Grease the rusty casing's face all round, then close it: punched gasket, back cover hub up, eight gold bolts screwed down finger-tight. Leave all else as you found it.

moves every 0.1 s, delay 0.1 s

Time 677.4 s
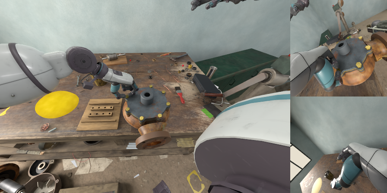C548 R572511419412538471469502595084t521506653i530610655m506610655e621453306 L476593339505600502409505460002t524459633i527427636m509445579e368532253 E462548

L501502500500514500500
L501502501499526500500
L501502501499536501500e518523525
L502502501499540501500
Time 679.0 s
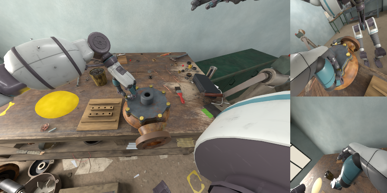C548 R572512419412538471469502595084t521506653i530610655m506610655e621453306 L477593339505600497415506553003t527459634i527428636m509445579e387544275 E462548

L500502499500529501500e524497522
L500502499500520501500t497480490i505521487m500499500
hold
hold
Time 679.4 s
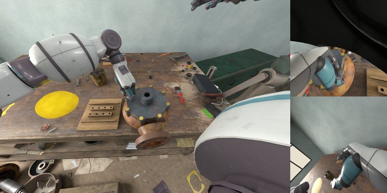C548 R572512419412538471469502595084t521506653i530610655m506610655e621453306 L477592338503600496438505578004t530460634i527428636m509445579e393543281 E462548

Lt495479489
hold
L500500500500500500500
hold
hold
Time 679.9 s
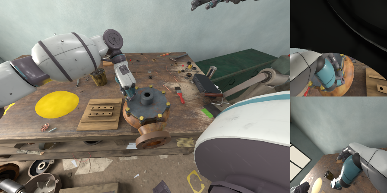C548 R572512419412538471469502595084t521506653i530610655m506610655e621453306 L477592338503600496437505578004t529460635i527428636m509444579e393543280 E462548

hold
Lt497484492i503516490
Lt498494497i501506497
Lt500501500i500499500
hold
Lt500501500i500498500
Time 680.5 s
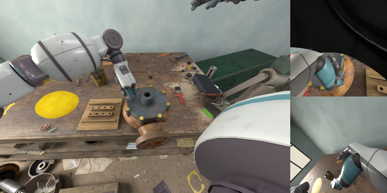C548 R572512419412538471469502595084t521506653i530610655m506610655e621453306 L477592338503600496438505578004t529461635i527427636m509444579e394543281 E462548

Lt500502500
Lt498504500i499495500m500501505
Lt497506499i499492499m500500507
Lt496505499m500500507
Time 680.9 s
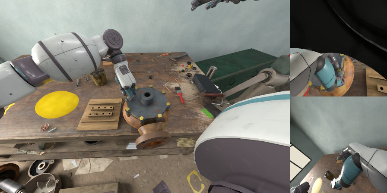C548 R572512419412538471469502595084t521506653i530610655m506610655e621453306 L478592338503600496438505578009t528463634i526424636m509445582e394543281 E462548

Lt497502499m500500507
Lm500501506
L500498501t499499500m500501505
L499495500500501500500
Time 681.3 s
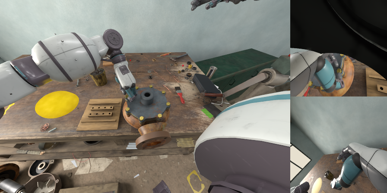C548 R572512419412538471469502595084t521506653i530610655m506610655e621453306 L478592338503600496438505578014t525466633i526418635m509445590e394543281 E462548

L499490500m500500502
L500486500500499500500
L504479499500491500500e496488498
L510474498500483500500e490485492
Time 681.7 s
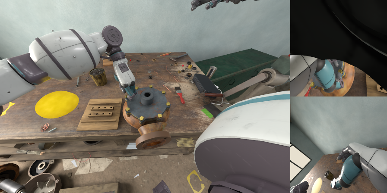C548 R572512419412538471469502595084t521506653i530610655m506610655e621453306 L477588338503600496437505578014t525466633i526418635m509446593e393540280 E462548

L517476496500475500500e486486488
L525483494501469499500e484490486
L532491492501466499500e483492485
L538493491501466499500e485490486
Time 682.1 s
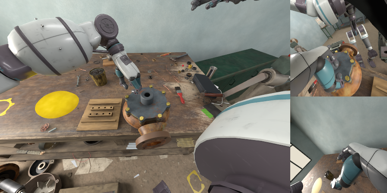C548 R572512419412538471469502595084t521506653i530610655m506610655e621453306 L485579337503600497414504550014t525466633i526418635m509446593e388534276 E462548

L542496489501466498500e490484489
L545497488501466498500e493477491
L546499488502466498500e496471493
L545502488502467498500e503461497
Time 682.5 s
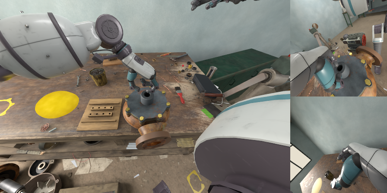C548 R572512419412538471469502595084t521506653i530610655m506610655e621454306 L502578333503600498400503505014t525466633i526418635m509446593e386525273 E462548

L540503489502469498500e509451498
L535505490501471498500e516445500
L530506491502473498500e521446501
L525507492502475498500e521463504
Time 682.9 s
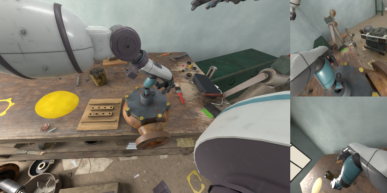C548 R572511419412538471469502595084t521506653i530610655m506610655e621453306 L518579329503600500407503463014t525466633i526418635m509446593e393503274 E462548

L522508493502476498500e516489509
L518515495501477499500e508519515
L513523497501478499500
L508521499501484499500
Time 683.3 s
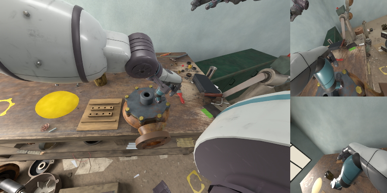C548 R572512419412538471469502595084t521506653i530610655m506610655e621454306 L526584327503600502424504435014t525466633i526418635m509446593e397506279 E462548

L504510499502492499500
hold
hold
hold
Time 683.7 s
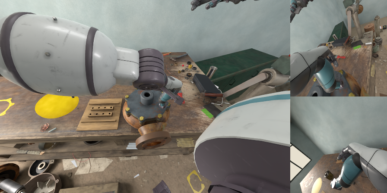C548 R572512419412538471469502595084t521506653i530610655m506610655e621453306 L527588327504600503432505427014t525466633i526418635m509446593e398508280 E462548

hold
hold
hold
L501505501
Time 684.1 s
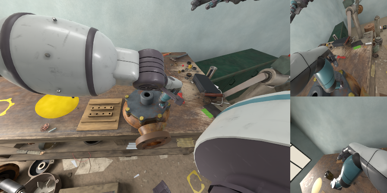C548 R572512419412538471469502595084t521506653i530610655m506610655e621453306 L527588327504600503432505427014t525466633i526418635m509446593e398508280 E462548

L501510501500501500500
L500514501
L499512501500501500500
L500508500
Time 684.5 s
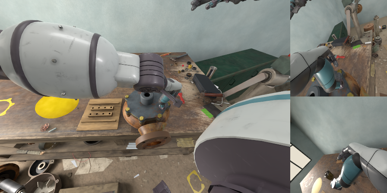C548 R572512419412538471469502595084t521506653i530610655m506610655e621453306 L527592327504600503431505428014t525466633i526418635m509446593e398512281 E462548

L500502500
hold
hold
hold
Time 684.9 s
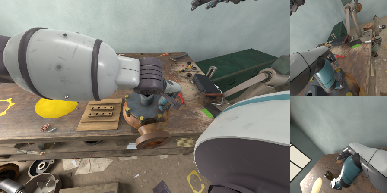C548 R572512419412538471469502595084t521506653i530610655m506610655e621453306 L527593327504600503431505428014t525466633i526418635m509446593e398512281 E462548

hold
L499500500
hold
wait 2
Lt500497500i501504500
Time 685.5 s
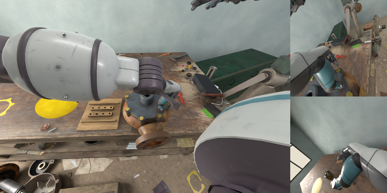C548 R572512419412538471469502595084t521506653i530610655m506610655e621453306 L527593327504600503431505428014t525466633i526418635m509446593e398512281 E462548

Lt500495500i501505500
Li501505500
Li500505500
Li500505500
Lt499499500i500505500
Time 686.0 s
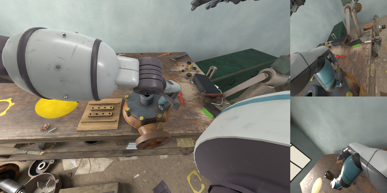C548 R572512419412538471469502595084t521506653i530610655m506610655e621453306 L527593327504600503431505428006t525461633i527424636m509446593e398512281 E462548

Lt500497500i501505500
Lt500496500i500500499
Lt500499500i500499499
Lt500495497i501507497m500500498
L500501500500507501500t500498498i501506498m500500497
Re500500500 L500502500499520501500m500500497e502483497
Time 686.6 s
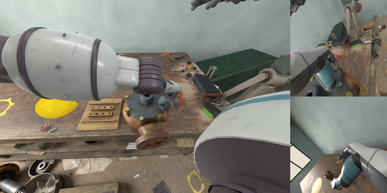C548 R572512419412538471469502595084t521506653i530610655m506610655e621453306 L527593327504600503430505428002t524458633i527427636m509446592e398512281 E462548

L500502499499528501500t500498499m500500497e504476496
L500502500499529500500t500497499i501506498e501495499
L501501500499528499500t500496499m500500498e492533503
L500501500499527499500e489560506
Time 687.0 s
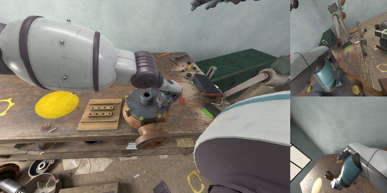C548 R572512419412538471469502595084t521506653i530610655m506610655e621453306 L528593327504600502410504458003t524459633i527427635m509446588e398511281 E462548

L500501500499529500500t501495498i501506497m500500499
L500502499499532500500m500500499
L501502499499535500500i501507497
L501502499499536500500
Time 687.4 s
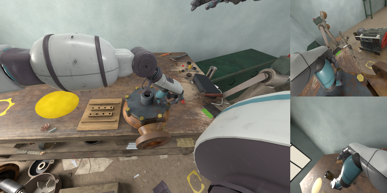C548 R572512419412538471469502595084t521506653i530610655m506610655e621453306 L528593327505600500400505497003t525459633i527426636m509445587e399533284 E462548

L501502499499535501500t500494497i502509496m500500499
L500503499499525501500
hold
Lt499492497i501510496m500500499
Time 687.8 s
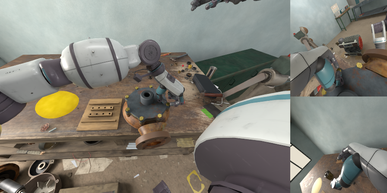C548 R572512419412538471469502595084t521506653i530610655m506610655e621453306 L528593327505600498407505537003t525460633i527427636m509445586e406542289 E462548

L499502500500501500500
Lt500491497i502511495m500500499
hold
L499503500500503501500t500490496i502512494m500500499
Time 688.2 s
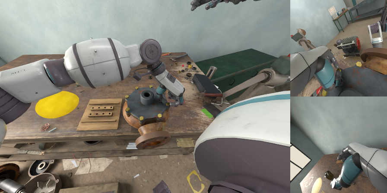C548 R572512419412538471469502595084t521506653i530610655m506610655e621454306 L529593327505600497408506538003t525460633i527427636m509445585e406542290 E462548

L499503500500512501500e511502507
L500503500500521501500t500489495i503513493m500500498
L500503500500525500500
L500503500499522500500t500489495i503514493
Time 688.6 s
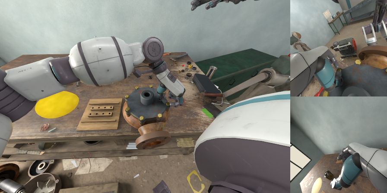C548 R572511419412538471469502595084t521506653i530610655m506610655e621453306 L529592327504600497416505555002t525459633i527427636m509445584e412544293 E462548

L499503499499513501500
Lt500488495i502515492m500500499e506497503
hold
Lt500487494i502515491
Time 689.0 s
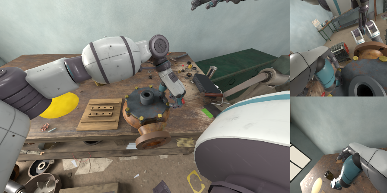C548 R572512419412538471469502595084t521506653i530610655m506610655e621453306 L529593327504600496426505567002t525459633i527427636m509445583e416544295 E462548

hold
Lt501486493i503516490m500499499
hold
L499502500500506500500t502485493i504517490m500499498
L499502500500514500500
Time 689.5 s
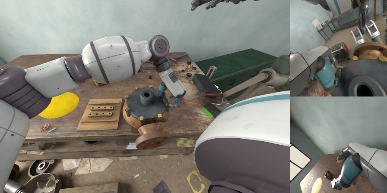C548 R572512419412538471469502595084t521506653i530610655m506610655e621453306 L529593327503600496428505569002t524459633i527427636m509444581e417544295 E462548

L499502500500524500500t502484492i504518489
L499503500500530501500e530499513
L500503500500533501500t502482491i499518489m500500499
L500503501500534501500e535488514
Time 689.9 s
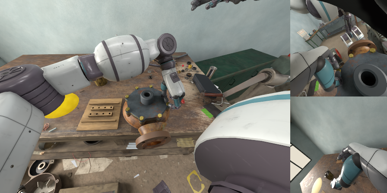C548 R572511419412538471469502595084t521506653i530610655m506610655e621453306 L529593326502600495458505590003t525459633i527428636m509444580e427544300 E462548

L500503501499534501500e533477512
L499503500499534501500e533476511
L498503500500531501500
L498503501500527501500
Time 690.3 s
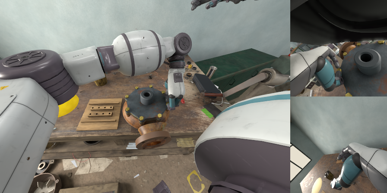C548 R572511419412538471469502595084t521506653i530610655m506610655e621453306 L529592325500600494501506600004t526460634i529427636m509444579e439537304 E462548

L498503501500518501500
L498503502500509501500
hold
hold
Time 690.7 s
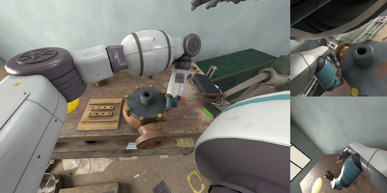C548 R572511419412538471469502595084t521506653i530610655m506610655e621453306 L529592325499600495517505598004t526460634i529427636m509444579e443537305 E462548

L500500501500500500500
hold
hold
hold
L500500500500500500500
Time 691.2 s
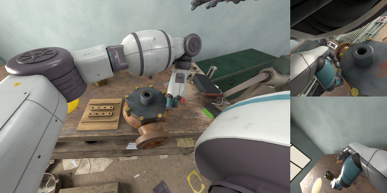C548 R572511419412538471469502595084t521506653i530610655m506610655e621453306 L529592325499600495516506599004t526460634i529427636m509444579e443537305 E462548

Lt501481489i502520487m500500499
hold
hold
hold
hold
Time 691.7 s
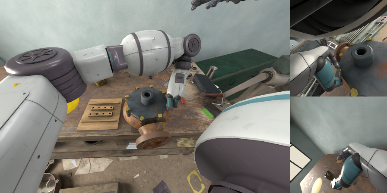C548 R572511419412538471469502595084t521506653i530610655m506610655e621453306 L529592325499600495516506599004t524460634i527427636m509444579e443537305 E462548

Lt502485492i503515491
Lt500495498i501506498
Lt500501500i500499500
hold
Lt500502500
Li500498500m500500501
Lt500504500i499495500m500501504
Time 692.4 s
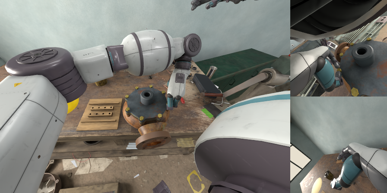C548 R572511419412538471469502595084t521506653i530610655m506610655e621453306 L529592325499600494516506599005t524461634i527426636m509444579e443537305 E462548

Lt500506500i499492500m500500507
Li499493499m500500507
Lt500502499m500500508
Lm500501506
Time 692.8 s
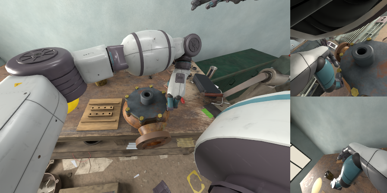C548 R572511419412538471469502595084t521506653i530610655m506610655e621453306 L529592325499600494516506599015t524467634i526418635m509445586e443537305 E462548

L499498501500501500500t500499500m500501505e500493500
L498495502m500500503e501485500
L498491501e501480500
L499489500500499500500e499481499
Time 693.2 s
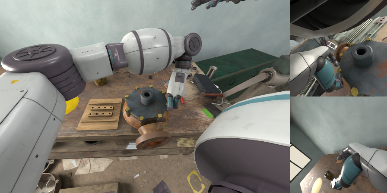C548 R572511419412538471469502595084t521506653i530610655m506610655e621453306 L529591326499600495517505598014t524466633i526417635m509446592e443532305 E462548

L496490498500491500500e489489497
L492491496501481500500e477494494
L485495492500471500500e459499488
L479497489500465499500e447507483
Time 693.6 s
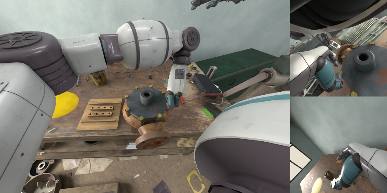C548 R572511419412538471469502595084t521506653i530610655m506610655e621453306 L527587324499600495500505600014t524466634i526417635m509445592e434528302 E462548

L472499486500462499500e435513476
L469499483500462498500e430509469
L466499481500462498500e428501462
L465499480500462499500e429497456
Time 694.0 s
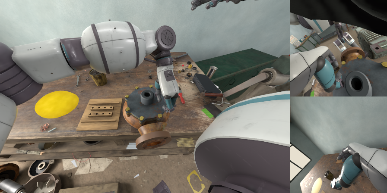C548 R572511419412538471469502595084t521506653i530610655m506610655e621453305 L517586319502600496451504587012t519464633i526417635m509445592e409529291 E462548

L461501480500460499500t506506502e430496450
L458502484500459497500t506512503e430495443
L462504486499460496500t504509502e439493443
L471503487499462497500t502502500e451488447
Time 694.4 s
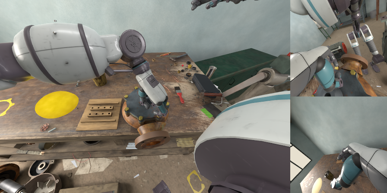C548 R572511419412538471469502595084t521506653i530610655m506610655e621453306 L504586311502600498414503550014t523465633i526417635m509445592e384525271 E462548

L483503489500467498500e463485455
L491504491500473499500t499499500e475486466
L496503496500484499500e487491481
hold
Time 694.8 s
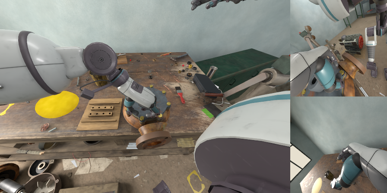C548 R572511419412538471469502595084t521506653i530610655m506610655e621453306 L496588307504600499401504509014t524466633i526417635m509445592e373519258 E462548

L498502501500499499500
hold
hold
hold
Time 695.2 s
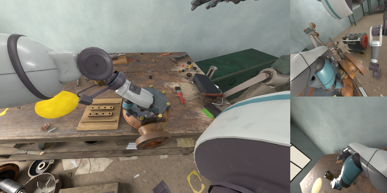C548 R572511419412538471469502595084t521506653i530610655m506610655e621453306 L496588307505600499400505507014t524466633i526417635m509445592e373519257 E462548

hold
hold
L501505501500501500500
L502511501500502500500
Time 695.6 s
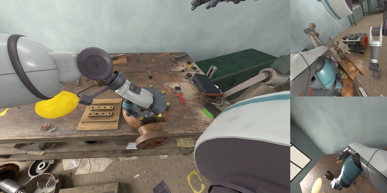C548 R572511419412538471469502595084t521506653i530610655m506610655e621453306 L496588307505600499400505507014t524466633i526417635m509445592e373520257 E462548

L502514501500503500500
L501512501
L500507500500501500500
hold
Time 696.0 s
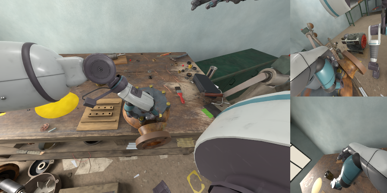C548 R572511419412538471469502595084t521506653i530610655m506610655e621453306 L497593307505600499401505510014t524466633i526417635m509445592e374524259 E462548

hold
hold
Lt500497500i500503500
Lt500496500i500505500
Lt500496500
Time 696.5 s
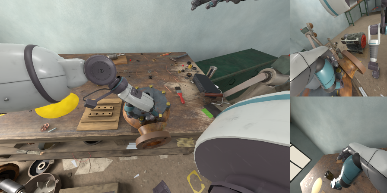C548 R572511419412538471469502595084t521506653i530610655m506610655e621453306 L497593307505600499401505510012t524465633i526419635m509445592e374524259 E462548

Li501505500
Lt500498500i501505500
Li501505500
Lt500498500i500505500
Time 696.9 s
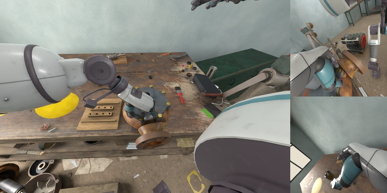C548 R572511419412538471469502595084t521506653i530610655m506610655e621453306 L497593307505600499401505510006t524461633i527425635m509445592e374524259 E462548

Lt500502500i500505500
Lt500498499i500503499
Lt501490495i502509495m500500497
Lt502482491i503514490m500501496
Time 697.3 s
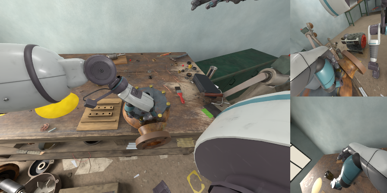C548 R572511419412538471469502595084t521506653i530610655m506610655e621453306 L497593307505600499401505510003t524461633i527428635m509445592e374524259 E462548

Lt502481491i503516490
L499500500500506500500t503479490i504518489m500500496
L500500500500517500500t503480491i502519489m500500496e509511513
L501501499500528500500m500500496
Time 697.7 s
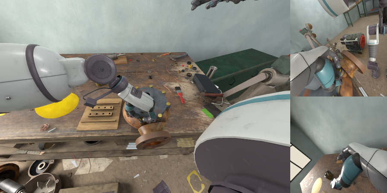C548 R572511419412538471469502595084t521506653i530610655m506610655e621453306 L497593307505600498402505520002t523459633i529428636m509446586e375526261 E462548

L501501501500536501500m500500496e525519531
L501501501499538501500
L501501501499535501500m500500496e528510530
L501501501499525500500
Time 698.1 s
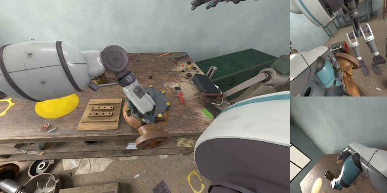C548 R572512419412538471469502595084t521506653i530610655m506610655e621453306 L497593306504600497423505564002t524459634i527428636m509446582e384533272 E462548

Lm500499497
L500501502500504501500
hold
hold
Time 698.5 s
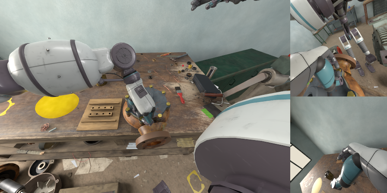C548 R572512419412538471469502595084t521506653i530610655m506610655e621453306 L497593307503600496431505572002t524459634i527428636m509445579e387533275 E462548

L500501501500512500500e511500510
L500501501500524500500
L501501501499536500500e532502527
L501501501499543501500
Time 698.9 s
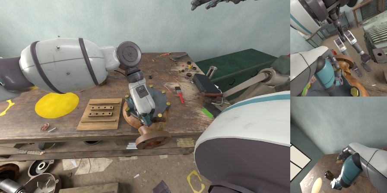C548 R572511419412538471469502595084t521506653i530610655m506610655e621453306 L497593306503600495454505589002t524459634i527428636m509445579e393534281 E462548

L500501501499547501500e541497530
L500501501500546501500
L500501501500541501500e532495520
L500501501500533501500
